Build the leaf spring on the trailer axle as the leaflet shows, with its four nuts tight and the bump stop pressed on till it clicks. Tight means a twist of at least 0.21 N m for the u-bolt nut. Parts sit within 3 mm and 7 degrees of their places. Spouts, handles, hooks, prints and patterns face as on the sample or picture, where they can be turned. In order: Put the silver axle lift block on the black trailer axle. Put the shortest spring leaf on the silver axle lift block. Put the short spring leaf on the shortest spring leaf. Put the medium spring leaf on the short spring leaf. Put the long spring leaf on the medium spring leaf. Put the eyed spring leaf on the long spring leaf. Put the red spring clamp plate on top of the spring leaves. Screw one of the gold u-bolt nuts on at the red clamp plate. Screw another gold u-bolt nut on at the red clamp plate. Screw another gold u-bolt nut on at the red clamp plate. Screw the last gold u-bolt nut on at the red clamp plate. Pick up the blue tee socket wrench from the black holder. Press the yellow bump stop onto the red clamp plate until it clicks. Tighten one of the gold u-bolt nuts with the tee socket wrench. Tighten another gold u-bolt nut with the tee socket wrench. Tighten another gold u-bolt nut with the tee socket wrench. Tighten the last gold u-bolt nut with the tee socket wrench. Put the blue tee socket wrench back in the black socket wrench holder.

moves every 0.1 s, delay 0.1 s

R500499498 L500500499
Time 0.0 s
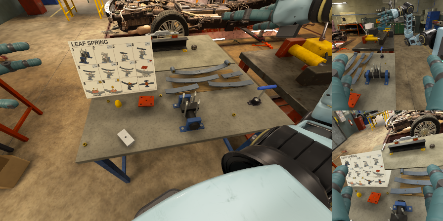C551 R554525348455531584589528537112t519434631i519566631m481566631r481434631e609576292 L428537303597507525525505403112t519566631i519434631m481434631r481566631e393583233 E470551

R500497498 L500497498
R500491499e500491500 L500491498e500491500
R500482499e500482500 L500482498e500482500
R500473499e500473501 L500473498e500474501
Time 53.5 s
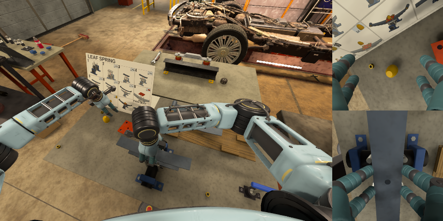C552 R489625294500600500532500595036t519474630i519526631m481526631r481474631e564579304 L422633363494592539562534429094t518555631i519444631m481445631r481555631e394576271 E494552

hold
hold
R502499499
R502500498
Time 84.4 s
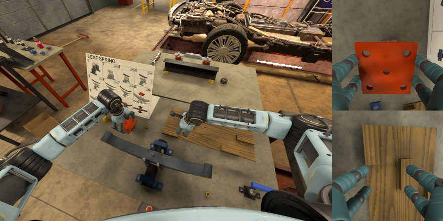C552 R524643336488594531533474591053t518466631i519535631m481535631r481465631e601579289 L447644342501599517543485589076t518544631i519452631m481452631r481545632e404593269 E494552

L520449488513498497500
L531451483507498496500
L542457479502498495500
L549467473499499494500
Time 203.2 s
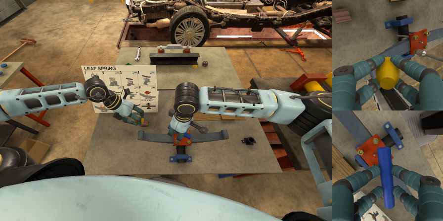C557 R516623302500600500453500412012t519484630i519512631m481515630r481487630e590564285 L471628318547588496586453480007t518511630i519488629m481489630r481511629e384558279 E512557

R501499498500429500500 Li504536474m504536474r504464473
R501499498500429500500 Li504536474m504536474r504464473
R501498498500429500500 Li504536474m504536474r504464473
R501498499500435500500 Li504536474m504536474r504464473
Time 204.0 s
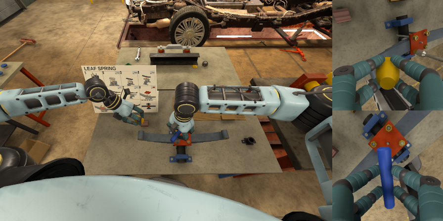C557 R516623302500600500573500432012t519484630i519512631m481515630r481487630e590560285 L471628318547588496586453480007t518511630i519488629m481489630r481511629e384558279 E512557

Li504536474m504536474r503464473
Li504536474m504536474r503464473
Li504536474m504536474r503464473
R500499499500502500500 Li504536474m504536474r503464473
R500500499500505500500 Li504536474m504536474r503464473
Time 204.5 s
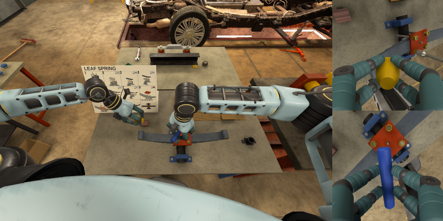C557 R516623302500600500574500433012t519484630i519512631m481515630r481487630e590560286 L471628318547588496586453480007t518511630i519488629m481489630r481511629e384558279 E512557

R500503499500505500500 Li504536474m504536474r503464473
R500507498501504500500e500501500 Li504536474m504536474r503464473
R500507498501518500500e499502500 Li504536474m504536474r503464473
R500504498501540500500e498504500 Li504536474m504536474r503464473
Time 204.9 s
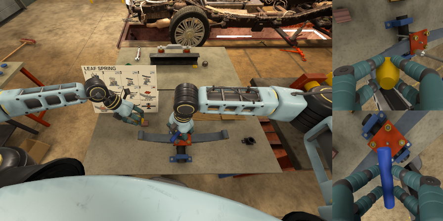C557 R516624302500600500571500429012t519484630i519512631m481515630r481487630e590561286 L471628318547588496586453480007t518511630i519488629m481489630r481511629e384558279 E512557

R501501498500558500500e500506499 Li504536474m504536474r503464473
R501500498500567501500 Li504536474m504536474r503464473
R500499498501570501500 Li504536474m504536474r503464473
R500499498501570500500 Li504536474m504536474r503464473
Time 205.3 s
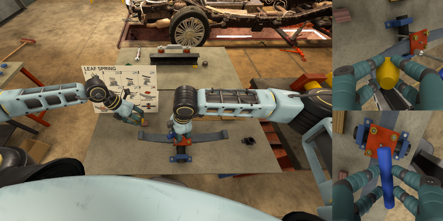C557 R516626302500600500523500403012t519484630i519512630m481515630r481487630e590563285 L471628318547588496586453480007t518511630i519488629m481489630r481511629e384558279 E512557

R500499498500571500500 Li503536474m504536474r503464473
R500499499500571500500 Li503536474m504536474r503464473
R500499499500571500500 Li503536474m504536474r503464473
R500499499501571500500e499509498 Li503536474m504536474r503464473
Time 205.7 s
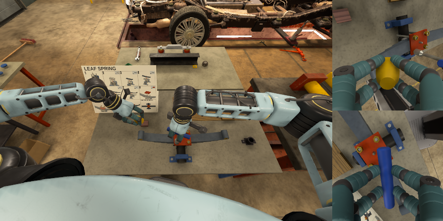C557 R515626301500600500444500417012t519484630i519512631m481515630r481487630e590566284 L471628318547588496586453480007t518511630i519488629m481489630r481511629e384558279 E512557

R500499499501571500500 Li503536474m504536474r503464473
R500499500501571501500 Li503536474m504536474r503464473
R501499500501571501500 Li503536474m504536474r503464473
R501499500501571501500 Li503536474m504536474r503464473
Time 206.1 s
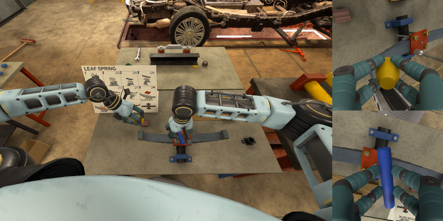C557 R515626302500600500401500485012t519484630i519512631m481515630r481487630e589570284 L471628318547588496586453480007t518511630i519488629m481489630r481511629e384558279 E512557

R501499499500571501500e499511496 Li503536474m504536474r503464473
R501499499500571500500 Li503536474m503536474r503464473
R501499499501571500500t499527486r500536474 Li503536474m503536474r503464473
R501499499501571500500 Li503536474m503536474r503464473
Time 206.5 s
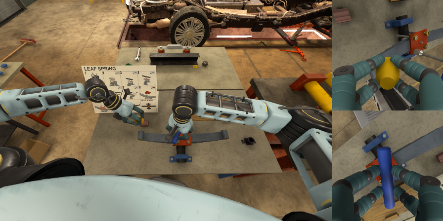C557 R515626302500600500422500563012t519484630i519512631m481515630r481487630e589574282 L471628318547588496586453480007t518511630i519488629m481489630r481511629e384558279 E512557

R502499499501571501500 Li503536474m503536474r503464473
R502499499501571501500 Li503536474m503536474r503464473
R502499499501571500500e499514494 Li503536474m503536474r503464473
R502499499501571500500 Li503536474m503536474r503464473
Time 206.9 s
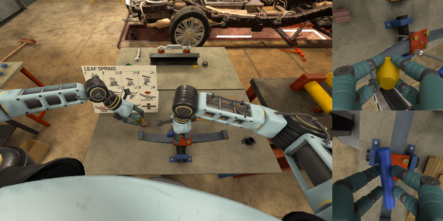C557 R516626302500600500493500600012t518484630i519511630m481515631r481487630e588580280 L471628318547588496586453480007t518511630i519488629m481489630r481511629e384558279 E512557

R502499499501571500500e499504499 Li503536474m503536474r503464473
R501499498501571500500e500503499 Li503536474m503536474r503464473
R501499498501570500500 Li503536474m503536474r503464473
R501499497501570500500 Li503536474m503536474r503464473
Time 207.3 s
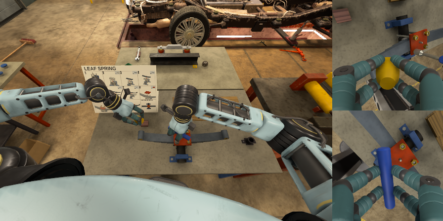C557 R516626302500600500569500572012t518484630i519511630m481515631r481487630e588582279 L471628318547588496586453480007t518511630i519488629m481489630r481511629e384558279 E512557

R502496498500552500500 Li503536474m503536474r503464473
R501491498500527500500 Li503536474m503536474r503464473
R501490498500492500500 Li503536474m503536474r503464473
R500492498500462500500e505482508 Li503536474m503536474r503464473
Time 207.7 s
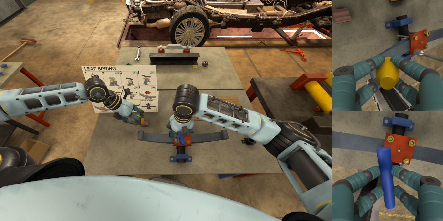C557 R516625302500600500598500517012t518484630i519511630m481515631r481487630e587586277 L471628318547588496586453480007t518511630i519488629m481489630r481511629e384558279 E512557

R501496498500441500500e508471512 Li503536474m503536474r503464473
R501498499500432500500e508471511 Li503536474m503536474r503464473
R502499499499430500500 Li503536474m503536474r503464473
R501498499499430500500 Li503536474m503536474r503464473
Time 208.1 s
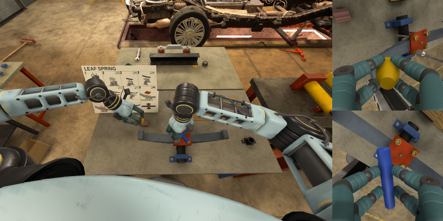C557 R516624302501600500575499566012t518484630i519511630m481515631r481487630e588579281 L471628318547588496586453480007t518511630i519488629m481489630r481511629e384558279 E512557

R501499498499429500500 Li503536474m503536474r503464473
R501499498500429500500e503485505 Li503536474m503536474r503464473
R501499498499429500500 Li503536474m503536474r503464473
R501498498499429500500 Li503536474m503536474r503464473
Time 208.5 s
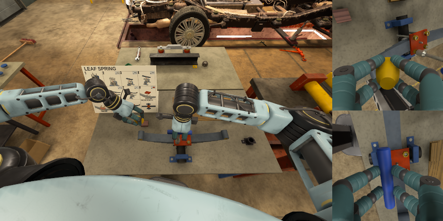C557 R516624302500600500502500600012t518484630i519511630m481515631r481487630e590574282 L471628318547588496586453480007t518511630i519488629m481489630r481511629e384558279 E512557

R501498499499429500500 Li503536474m503536474r503465473
R501498499500429500500 Li503536474m503536474r503465473
R501499499500429500500e501487503 Li503536474m503536474r503464473
R501499498499429500500 Li503536474m503536474r503465473
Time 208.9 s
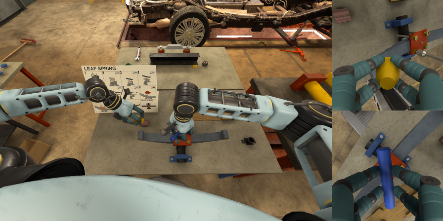C557 R516623302500600500428500569012t518484630i519511630m481515631r481487630e590570283 L471628318547588496586453480007t518511630i519488629m481489630r481511629e384558279 E512557

R501499498499429500500 Li503536474m503536474r503465473
R501499499499429500500 Li503536474m503536474r503465473
R500499499500429500500 Li503536474m503536474r503465473
R501498499500429500500 Li503536474m503536474r503465473
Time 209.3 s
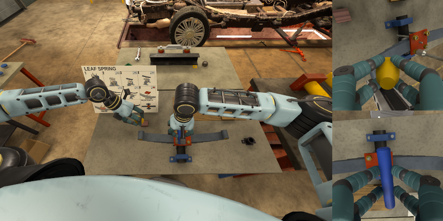C557 R516624302500600500400500494012t518484630i519511630m481515631r481487630e590566284 L471628318547588496586453480007t518511630i519488629m481489630r481511629e384558279 E512557

R501498498500429500500 Li503536474m503536474r503465473
R501498498500429500500 Li503536474m503536474r503465474
R501499498500429500500 Li503536474m503536474r503465474
R501499498500429500500 Li503536474m503536474r503465473
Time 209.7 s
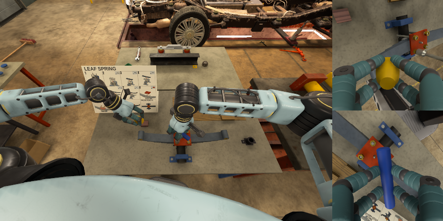C557 R516624302500600500437500422012t518484630i519511630m481515631r481487630e590564285 L471628318547588496586453480007t518511630i519488629m481489630r481511629e384558279 E512557

R501499498500429500500 Li503536474m503536474r503465473
R500498499500429500500 Li503536474m503536474r503465474
R500499499500429500500 Li503536474m503536474r503465474
R501499498500430500500 Li503536474m503536474r503465474
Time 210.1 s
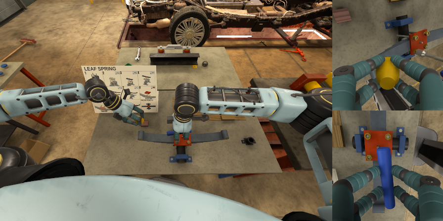C557 R516624302500600500515500401012t518484630i519511630m481515631r481487630e590561285 L471628318547588496586453480007t518511630i519488629m481489630r481511629e384558279 E512557

R501499498500445500500 Li503536474m503536474r503465474
R501498498500468500500 Li503536474m503536474r503465474
Li503536474m503536474r503465474
R501499499 Li503536474m503536474r503465474
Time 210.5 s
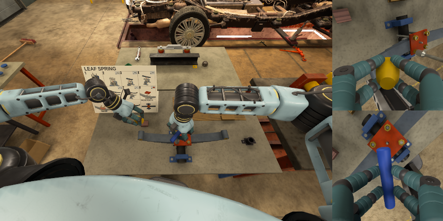C557 R516624302500600500572500431012t518484630i519511630m481515631r481487630e590560286 L471628318547588496586453480007t518511630i519488629m481489630r481511629e384558279 E512557

R501499499501499500500 Li503536474m503536474r503465474
Li503536474m503536474r503465474
Li503536474m503536474r503465474
R501499498500501500500 Li503536474m503536474r503465474
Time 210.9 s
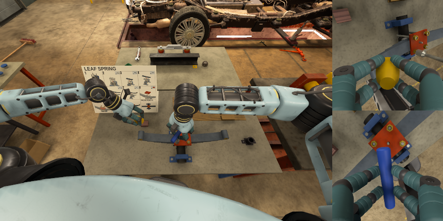C557 R516624302500600500575500434012t518484630i519511630m481515631r481487630e590560286 L471628318547588496586453480007t518511630i519488629m481489630r481511629e384558279 E512557

R501500498500504500500t501527487i499463472m499459470r499536475 Li503536474m503536474r503465474
R501502498500506500500 Li503536474m503536474r503465474
R501505498500505500500 Li503536474m503536474r503465474
R501507498500510500500 Li503536474m503536474r503465474
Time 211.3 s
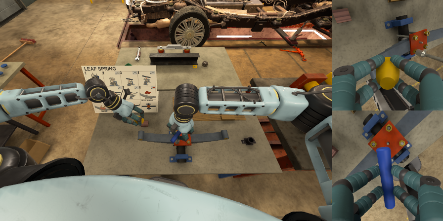C557 R516624302500600500572500431012t518484631i519511630m481515631r481487630e590560286 L471628318547588496586453480007t518511630i519488629m481489630r481511629e384558279 E512557

R501505498500529500500e499503500 Li503536474m503536474r503465474
R500503499500549500500e499504500 Li503536474m503536474r503465474
R500500498501563500500 Li503536474m503536474r503465474
R500500498501568500500 Li503536474m503536474r503465474
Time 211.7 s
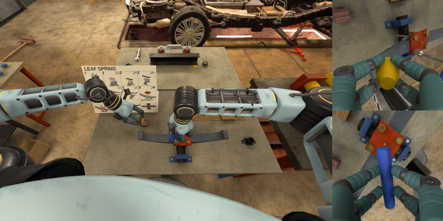C557 R516626301500600500550500413012t518484631i519511630m481515631r481487630e590561285 L471628318547588496586453480007t518511630i519488629m481489630r481511629e384558279 E512557

R500499498501570501500 Li503536474m503536474r503465474
R500499499500571501500 Li503536474m503536474r503465474
R500499499500571500500 Li503536474m503536474r503465474
R500499499500571500500e498508499 Li503536474m503536474r503465474
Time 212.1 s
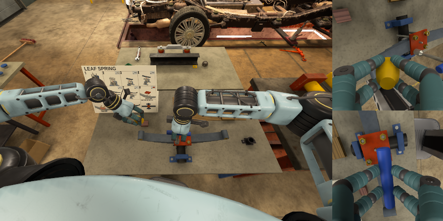C557 R516626301500600500473500404012t518484631i519511630m481515631r481487630e590565285 L471628318547588496586453480007t518511630i519488629m481489630r481511629e384558279 E512557

R500499499501571500500 Li503536474m503536474r503465474
R500499499501571500500 Li503536474m503536474r503465474
R500499499501571500500 Li503536474m503536474r503465474
R500499499501571501500 Li503536474m503536474r503465474
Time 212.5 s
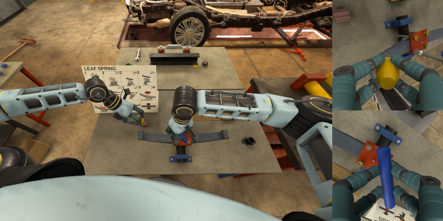C557 R515626302501600500411500455012t518483631i519511630m481515631r481487630e590568284 L471628318547588496586453480007t518511630i519488629m481489630r481511629e384558279 E512557

R500499500501571501500 Li503536474m503536474r503465474
R501499500501571501500e499512496 Li503536474m503536474r503465474
R501499500500571501500 Li503536474m503536474r503465474
R501499499501571500500 Li503536474m503536474r503465474
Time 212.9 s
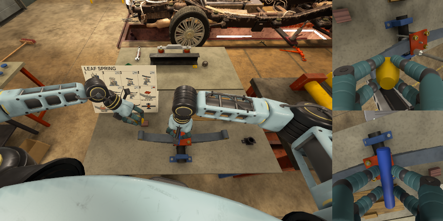C557 R515626302500600500406500535012t518483631i519511630m481515631r481487630e589572283 L471628318547588496586453480007t518511630i519488629m481489630r481511629e384558279 E512557

R501499499501571500500e498512496 Li503536474m503536474r503465474
R501499499501571500500 Li503536474m503536474r503465474
R502499499501571501500 Li503536474m503536474r503465474
R502499499501571501500 Li503536474m503536474r503465474
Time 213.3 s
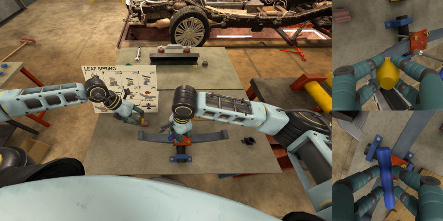C557 R515626302500600500463500593012t518484631i519511630m481515631r481487630e589577282 L471628318547588496586453480007t518511630i519488629m481489630r481511629e384558279 E512557

R502499499501571500500e498514494 Li503536474m503536474r503465474
R502499499501571500500 Li503536474m503536474r503465474
R501499498501571500500e498509496 Li503536474m503536474r503465474
R501499498501571500500e499504498 Li503536474m503536474r503465474
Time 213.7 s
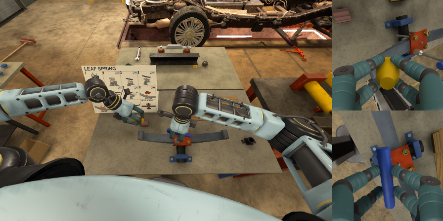C557 R516626302500600500543500590012t518484631i519511630m481515631r481487630e588582279 L471628318547588496586453480007t518511630i519488629m481489630r481511629e384558279 E512557

R501499498501571500500 Li503536474m503536474r503465474
R502498498501563500500e498507497 Li503536474m503536474r503465474
R502493498 Li503536474m503536474r503465474
R501489498500510500500 Li503536474m503536474r503465474
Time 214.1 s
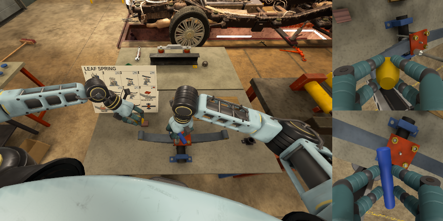C557 R516626302500600500595500531012t518483631i519511630m481515631r481487630e587584278 L471628318547588496586453480007t518511630i519488629m481489630r481511629e384558279 E512557

R501490499500476500500 Li503536474m503536474r503465474
R500493499500451500500 Li503536474m503536474r503465474
R501497499500436500500 Li503536474m503536474r503465474
R501498498499431500500 Li503536474m503536474r503465474
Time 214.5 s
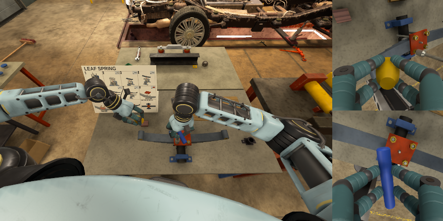C557 R516624302500600500591500541012t518483631i519511630m481515631r481487630e587582279 L471628318547588496586453480007t518511630i519488629m481489630r481511629e384558279 E512557

R501499498499429500500e504482507 Li503536474m503536474r503465474
R501499498499429500500 Li503536474m503536474r503465474
R501499499500429500500 Li503536474m503536474r503465474
R501498499500429500500 Li503536474m503536474r503465474
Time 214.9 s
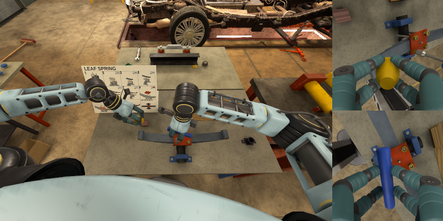C557 R516624302500600500532500595012t518483631i519511630m481515631r481487630e589577281 L471628318547588496586453480007t518511630i519488629m481489630r481511629e384558279 E512557

R501498498500429500500 Li503536474m503536474r503465474
R501498498499429500500 Li503536474m503536474r503465474
R501499498499429500500e501487504 Li503536474m503536474r503465474
R501499499499429500500 Li503536474m503536474r503465474
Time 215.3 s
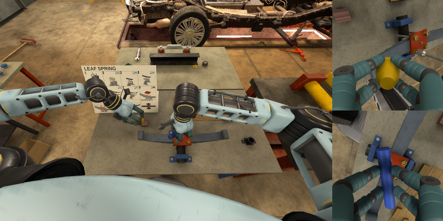C557 R516624302500600500452500588012t518483631i519511630m481515631r481487630e590573282 L471628318547588496586453480007t518511630i519488629m481489630r481511629e384558279 E512557

R501499499500429500500 Li503536474m503536474r503465474
R501499499500429500500 Li503536474m503536474r503465474
R501499498500429500500e499487504 Li503536474m503536474r503465474
R501499498499429500500 Li503536474m503536474r503465474
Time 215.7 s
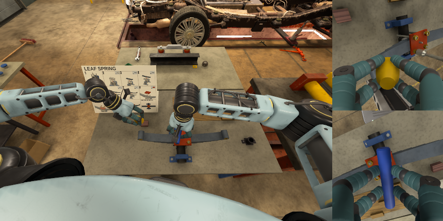C557 R516624302500600500403500524012t518483631i519511630m481515631r481487630e590569283 L471628318547588496586453480007t518511630i519488629m481489630r481511629e384558279 E512557

R501498499500429499500 Li503536474m503536474r503465474
R501498499500429500500 Li503536474m503536474r503465474
R501498499500429500500 Li503536474m503536474r503465474
R501499498500429500500 Li503536474m503536474r503465474
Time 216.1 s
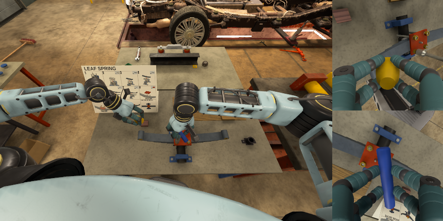C557 R516623302500600500417500445012t518483631i519511630m481515631r481487630e590565285 L471628318547588496586453480007t518511630i519488629m481489630r481511629e384558279 E512557

R501499498500429500500e498488503 Li503536474m503536474r503465474
R501499498500429499500 Li503536474m503536474r503465474
R501499498500429499500 Li503536474m503536474r503465474
R500498499500429500500 Li503536474m503536474r503465474
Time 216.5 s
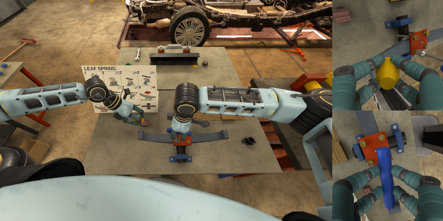C557 R516624302500600500484500401012t518483631i519511630m481515631r481487630e590562285 L471628318547588496586453480007t518511630i519488629m481489630r481511629e384558279 E512557

R501498498499429500500 Li503536474m503536474r503465474
R501498499500436500500 Li503536474m503536474r503465474
R501499498500457500500 Li503536474m503536474r503465474
R501499498500478500500 Li503536474m503536474r503465474
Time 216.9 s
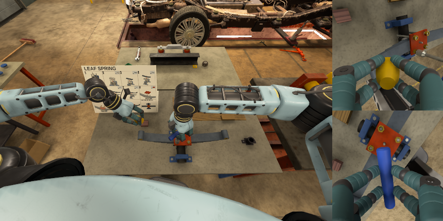C557 R516623302500600500561500420012t518483631i519511630m481515631r481487630e590559286 L471628318547588496586453480007t518511630i519488629m481489630r481511629e384558279 E512557

R501499498500492500500 Li503536474m503536474r503465474
R501499499 Li503536474m503536474r503465474
Li503536474m503536474r503465474
Li503536474m503536474r503465474
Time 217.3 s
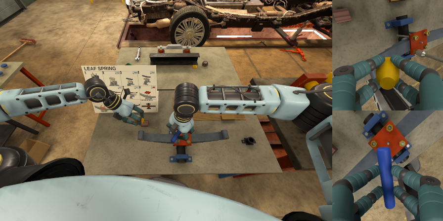C557 R516623302500600500575500434012t518483631i519511630m481515631r481487630e590559286 L471628318547588496586453480007t518511630i519488629m481489630r481511629e384558279 E512557

Li503536474m503536474r503465474
R500500498500502500500 Li503536474m503536474r503465474
R500501498500505500500 Li503536474m503536474r503465474
R500504498500506500500 Li503536474m503536474r503465474
R500507499500505500500 Li503536474m503536474r503465474
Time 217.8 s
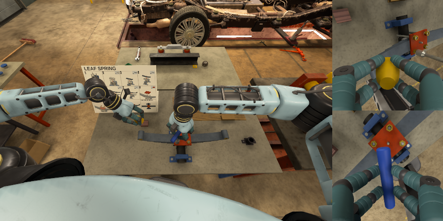C557 R516624302500600500574500432012t518483631i519511630m481515631r481487630e590559286 L471628318547588496586453480007t518511630i519488629m481489630r481511629e384558279 E512557

R500507499500518500500 Li503536474m503536474r503465474
R501504498501539500500e501504499 Li503536474m503536474r503465474
R501501498501558500500e500505499 Li503536474m503536474r503465474
R501499498501567501500 Li503536474m503536474r503465474
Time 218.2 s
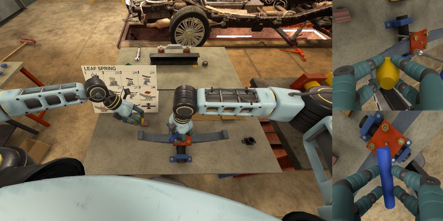C557 R516626302501600500558499419012t518483631i519511630m481515631r481487630e589561286 L471628318547588496586453480007t518511630i519488629m481489630r481511629e384558279 E512557

R500499498501570501500 Li503536474m503536474r503465474
R500499498500571501500 Li503536474m503536474r503465474
R500499498500571500500 Li503536474m503536474r503465474
R500499499500571500500e500509498 Li503536474m503536474r503465474
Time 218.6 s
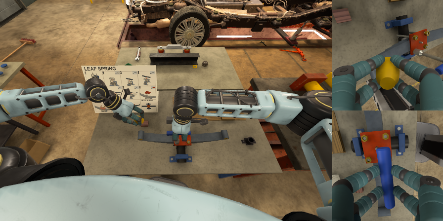C557 R516626302500600500483500401012t518483631i519511630m481515631r481487630e590564285 L471628318547588496586453480007t518511630i519488629m481489630r481511629e384558279 E512557

R500499499501571500500 Li503536474m503536474r503465474
R500499499501571500500 Li503536474m503536474r503465474
R500499499501571501500 Li503536474m503536474r503465474
R500499499501571501500e500510497 Li503536474m503536474r503465474
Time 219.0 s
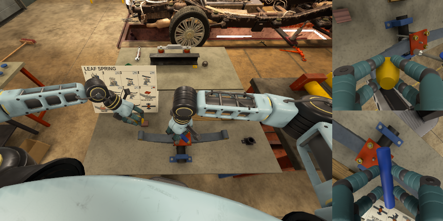C557 R515627302501600500416501446012t518483631i519511630m481515631r481487630e590567284 L471628318547588496586453480007t518511630i519488629m481489630r481511629e384558279 E512557

R501499499500571501500 Li503536474m503536474r503465474
R501499500500571501500 Li503536474m503536474r503465474
R501499500501571500500 Li503536474m503536474r503465474
R501499499501571500500 Li503536474m503536474r503465474
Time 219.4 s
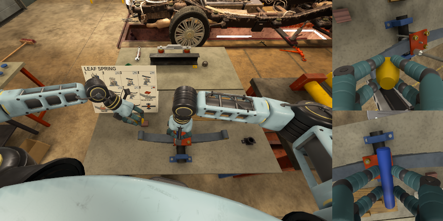C557 R515627302500600500403500525012t518483631i519511630m481515631r481487630e589571283 L471628318547588496586453480007t518511630i519488629m481489630r481511629e384558279 E512557

R501499499501571500500e498512496 Li503536474m503536474r503465474
R501499499501571501500 Li503536474m503536474r503465474
R501500499501571501500 Li503536474m503536474r503465474
R502499499501571500500 Lt499477487i503536474m503536474r503465474
